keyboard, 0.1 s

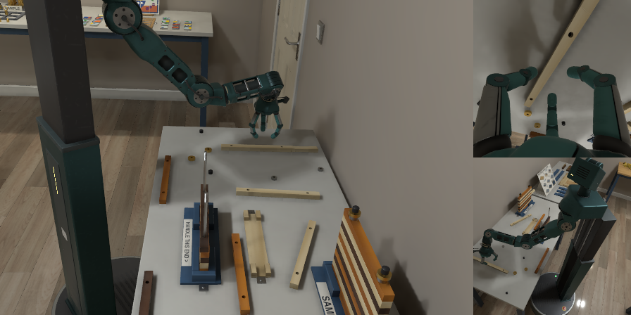R 154 784 1562, 0 100 0, 6 0 -100, 57, tips 0 -37 153, 32 19 152, -32 18 153. Base. Camera 864, 3 50 87, 100 -6 0

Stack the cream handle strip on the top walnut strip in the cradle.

> f3
